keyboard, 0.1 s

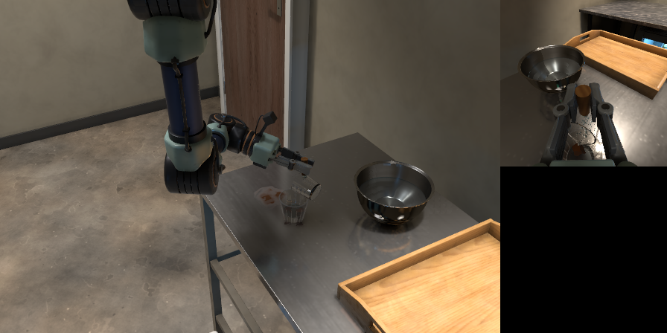R 118 714 1020, 91 25 -32, -33 -3 -94, 15. Base. Camera 896, -2 57 82, 100 3 0

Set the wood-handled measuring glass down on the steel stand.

> r2 w8 i3 q1 j3 x14
